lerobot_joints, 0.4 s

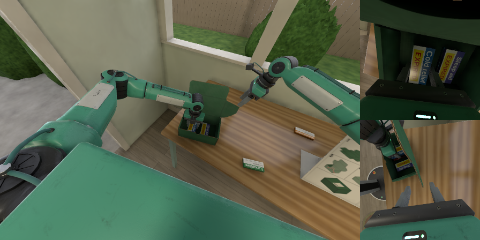R joints 79 34 -75 86 92 -82 -32, 667 -114 255, 2 34 -94, 99 -12 -3, 51. L joints 78 28 -104 94 77 -72 72, 570 103 50, 0 0 -100, 5 -100 0, 49. Torso joints 682. Base. Camera 127 26 685, 57 21 -79, 35 -94 0
{"right_j1.pos": 79.2, "right_j2.pos": 33.5, "right_j3.pos": -74.7, "right_j4.pos": 86.1, "right_j5.pos": 91.7, "right_j6.pos": -82.4, "right_j7.pos": -32.0, "right_grip.pos": 47, "left_j1.pos": 78.0, "left_j2.pos": 28.2, "left_j3.pos": -103.9, "left_j4.pos": 94.1, "left_j5.pos": 77.0, "left_j6.pos": -71.7, "left_j7.pos": 72.1, "left_grip.pos": 44, "t1.pos": 682.0, "forward.pos": 0.0, "left.pos": 0.0, "turn_left.pos": 0.0}

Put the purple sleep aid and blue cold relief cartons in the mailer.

{"right_j1.pos": 79.2, "right_j2.pos": 33.6, "right_j3.pos": -74.7, "right_j4.pos": 86.1, "right_j5.pos": 91.7, "right_j6.pos": -82.4, "right_j7.pos": -32.0, "right_grip.pos": 47, "left_j1.pos": 76.7, "left_j2.pos": 27.7, "left_j3.pos": -104.8, "left_j4.pos": 92.5, "left_j5.pos": 76.2, "left_j6.pos": -69.8, "left_j7.pos": 71.4, "left_grip.pos": 58, "t1.pos": 682.2, "forward.pos": 0.0, "left.pos": 0.0, "turn_left.pos": 0.0}
